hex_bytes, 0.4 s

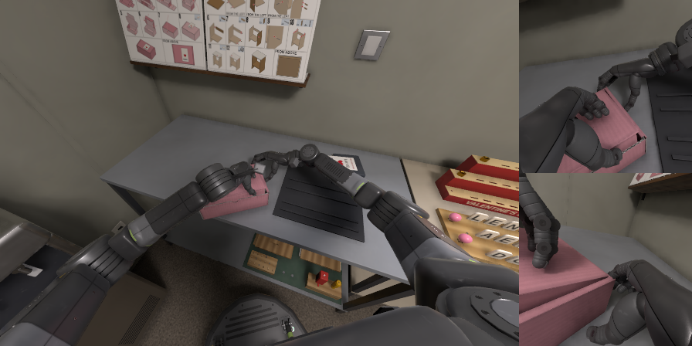R 7 538 508, -54 83 -14, -69 -34 64, 70, tips 15 4 124, 21 89 126, 4 89 125, -12 89 122, -28 92 108. L -20 469 387, 39 91 13, 11 10 -99, 57, tips 15 -11 125, 21 -81 126, 5 -85 126, -12 -89 121, -28 -79 109. Base. Head -12 44. Camera 1381, 1 73 68, 100 -1 0

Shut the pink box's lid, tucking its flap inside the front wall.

80080080080080080046D8008008008008008008008008008008008008008008007BA8438AA7948147E260780381D8008017E08038097F48047F984280B7FF7A4800800800800800800
